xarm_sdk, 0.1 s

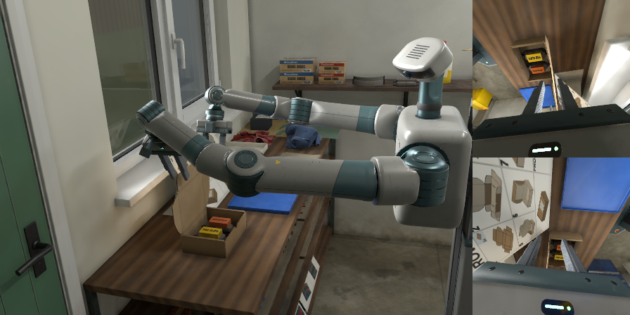R 783 -159 202, 0 31 -95, -100 8 3, 52. L 791 110 268, -3 -46 -89, 100 -3 -2, 35. Base. Camera 167 1353 821, 31 -89 -34, -95 -31 -6
right.set_servo_cartesian([782.8, -159.3, 202.1, 178.5, 17.8, -94.8])
right.set_gripper_position(347)
left.set_servo_cartesian([791.1, 109.7, 267.6, -179.0, 27.7, 89.0])
left.set_gripper_position(231)
base.move(0.0, 0.0, 0.0)

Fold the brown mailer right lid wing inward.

right.set_servo_cartesian([786.3, -137.7, 190.9, 179.2, 18.2, -92.9])
left.set_servo_cartesian([790.3, 43.3, 266.6, -179.1, 27.8, 89.0])
